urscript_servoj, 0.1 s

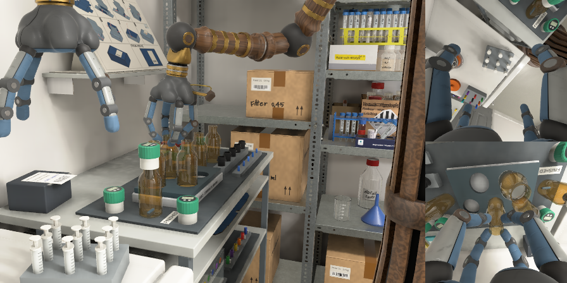R joints 35 40 -95 100 33 -89 14, 577 6 161, 14 3 -99, 62 77 11, 36, tips 0 -28 178, 27 0 178, -1 28 178, -28 -1 178. L joints 94 58 -102 122 57 -97 118, 476 452 291, 0 0 -100, -1 -100 0, 195, tips 0 110 179, 110 0 179, 0 -110 179, -110 0 179. Torso joints 673. Base. Camera -71 910 398, 48 -85 -22, -87 -49 1
servoj([0.6138, 0.6950, -1.6627, 1.7408, 0.5815, -1.5502, 0.2451]) # right
rq_move(208) # right
set_thumb([0.000, -0.028, 0.178]) # right
set_index([0.027, 0.000, 0.178]) # right
set_middle([-0.001, 0.028, 0.178]) # right
set_ring([-0.028, -0.001, 0.178]) # right
servoj([1.6426, 1.0085, -1.7792, 2.1208, 0.9862, -1.6997, 2.0607]) # left
rq_move(0) # left
set_thumb([0.000, 0.110, 0.179]) # left
set_index([0.110, 0.000, 0.179]) # left
set_middle([0.000, -0.110, 0.179]) # left
set_ring([-0.110, 0.000, 0.179]) # left
set_torso([0.673])
set_base([0.000, 0.000, 0.0000])

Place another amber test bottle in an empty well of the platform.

servoj([0.6142, 0.6944, -1.6635, 1.7415, 0.5806, -1.5502, 0.2458]) # right
rq_move(204) # right
set_thumb([0.000, -0.030, 0.179]) # right
set_index([0.030, 0.000, 0.179]) # right
set_middle([-0.001, 0.029, 0.179]) # right
set_ring([-0.029, -0.001, 0.179]) # right
set_base([0.000, 0.000, -0.0001])
